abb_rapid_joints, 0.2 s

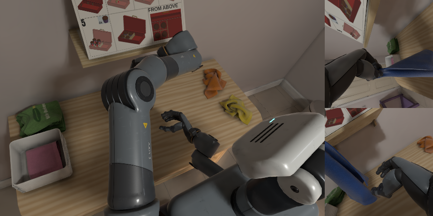R joints -28 15 -34 127 -32 -31 108, 466 -78 962, 56 72 -41, 79 -62 -2, 43, tips 17 17 124, 26 76 125, 6 77 125, -15 77 121. L joints 121 13 -110 72 104 -113 88, 548 13 1153, -42 57 -71, -80 -59 1, 0, tips 17 -45 123, 24 -55 126, 6 -51 125, -13 -47 121. Torso joints 708. Base. Camera 66 227 1757, 48 -34 -81, -46 -88 10
T_ROB_R: MoveAbsJ [-27.5,14.8,-34.0,127.2,-32.5,-30.6,108.3], vmax, fine, tool0;
T_ROB_R: g_MoveTo 43.4;
T_ROB_R: Set_thumb [17.1,16.6,123.7];
T_ROB_R: Set_index [26.2,76.4,124.9];
T_ROB_R: Set_middle [5.6,76.6,124.9];
T_ROB_R: Set_ring [-15.3,77.0,121.1];
T_ROB_L: MoveAbsJ [121.2,12.7,-109.6,72.3,103.8,-112.5,87.6], vmax, fine, tool0;
T_ROB_L: g_MoveTo 0.0;
T_ROB_L: Set_thumb [16.6,-44.7,123.3];
T_ROB_L: Set_index [24.1,-54.6,126.1];
T_ROB_L: Set_middle [5.6,-51.3,125.2];
T_ROB_L: Set_ring [-12.6,-47.2,121.2];
Set_torso [707.7];
Set_base [0.0,0.0,0.0];

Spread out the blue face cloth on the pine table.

T_ROB_R: MoveAbsJ [-28.4,12.5,-35.0,125.8,-38.7,-30.8,112.4], vmax, fine, tool0;
T_ROB_R: g_MoveTo 43.6;
T_ROB_R: Set_thumb [17.3,17.2,123.7];
T_ROB_R: Set_index [26.1,76.5,124.9];
T_ROB_R: Set_middle [5.6,76.2,124.9];
T_ROB_R: Set_ring [-15.2,76.7,121.1];
T_ROB_L: MoveAbsJ [121.8,10.7,-111.5,69.2,106.3,-112.6,87.8], vmax, fine, tool0;
T_ROB_L: Set_thumb [22.5,-80.2,102.9];
T_ROB_L: Set_index [22.0,-28.1,113.5];
T_ROB_L: Set_middle [5.6,-39.7,118.7];
T_ROB_L: Set_ring [-13.1,-47.0,121.2];
